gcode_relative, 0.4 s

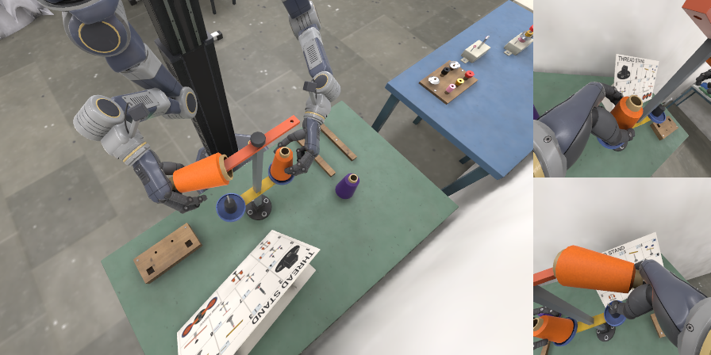R 390 -238 349, 35 61 -71, 85 -52 -2, 32, tips 15 23 124, 24 70 126, 6 71 125, -10 40 66, -21 39 60. L 411 -1 241, -16 -87 -46, -98 18 1, 53, tips 15 -12 124, 23 -80 126, 7 -81 125, -10 -43 56, -22 -42 51. Base. Camera 657 -239 900, -33 23 -92, 61 79 -1

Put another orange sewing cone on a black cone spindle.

T1 G91 G1 X0.0 Y0.0 Z0.0 A0.0 B0.0 C0.0 S32.1
T2 G91 G1 X0.0 Y0.0 Z0.0 A0.0 B0.0 C0.0 S87.1
T2 M100 (thumb) -0.2 15.5 0.1
T2 M100 (index) 0.0 -15.6 0.1
T2 M100 (middle) -0.5 -14.4 0.2
T2 M100 (ring) 0.2 1.6 7.3
T2 M100 (little) 0.6 2.1 6.3
